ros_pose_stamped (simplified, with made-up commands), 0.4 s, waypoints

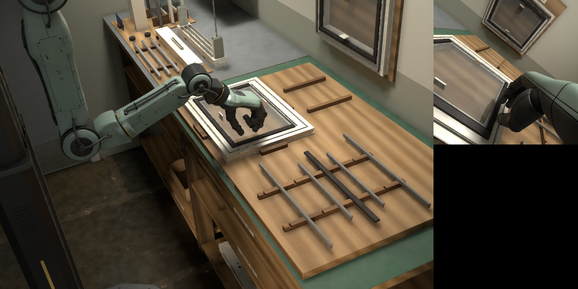R 539 7 103, 10 1 -100, 99 3 10, 23, tips 19 35 149, 31 77 150, 8 77 150, -13 48 80. Base. Camera 39 -1225 979, 25 78 -57, 92 -37 -10
pose: {position: {x: 0.5393, y: 0.0066, z: 0.1035}, orientation: {x: 0.694, y: 0.718, z: 0.037, w: 0.031}}
gripper: {position: 0.0226}
thumb: {thumb_x: 0.0195, thumb_y: 0.0354, thumb_z: 0.1487}
index: {index_x: 0.0308, index_y: 0.0771, index_z: 0.1495}
middle: {middle_x: 0.0083, middle_y: 0.0772, middle_z: 0.1499}
ring: {ring_x: -0.0134, ring_y: 0.0480, ring_z: 0.0799}
base: {forward: 0.0000, left: 0.0000, turn_left: 0.000}

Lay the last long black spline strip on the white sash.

pose: {position: {x: 0.5992, y: -0.1329, z: 0.1033}, orientation: {x: 0.696, y: 0.716, z: 0.041, w: 0.038}}
gripper: {position: 0.0227}
thumb: {thumb_x: 0.0194, thumb_y: 0.0352, thumb_z: 0.1487}
index: {index_x: 0.0308, index_y: 0.0772, index_z: 0.1495}
middle: {middle_x: 0.0083, middle_y: 0.0774, middle_z: 0.1500}
ring: {ring_x: -0.0134, ring_y: 0.0480, ring_z: 0.0800}
base: {forward: -0.0001, left: 0.0000, turn_left: 0.000}
